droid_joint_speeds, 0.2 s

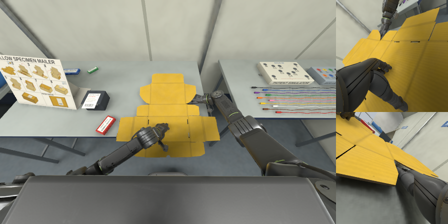R joints 43 18 -36 33 100 -57 -94, 602 -155 751, 12 28 -95, 38 87 31, 25, tips 47 87 62, 22 121 81, 3 129 86, -15 122 82, -34 104 70. L joints 6 26 -52 122 3 -73 32, 356 25 799, -2 0 -100, -89 46 2, 81, tips 13 11 103, 18 -89 104, 3 -90 105, -11 -90 102, -24 -88 86. Torso joints 757. Base. Head 0 57. Camera 122 0 1413, 54 0 -84, 0 -100 0

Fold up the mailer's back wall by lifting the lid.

[-0.01, 0.22, -0.16, 0.55, -0.03, -0.01, 0.46, 0.68, 0.000, 0.000, 0.000, 0.000, 0.000, 0.000, 0.000, 0.000, 0.000, 0.000, 0.000, 0.000, 0.000, 0.000, 0.000, 0.02, -0.03, 0.00, -0.06, 0.05, -0.02, -0.01, 0.00, 0.000, 0.000, 0.000, 0.000, 0.000, 0.000, 0.000, 0.000, 0.000, 0.000, 0.000, 0.000, 0.000, 0.000, 0.000, 0.000, 0.000, 0.000, 0.00, 0.00, 0.00]
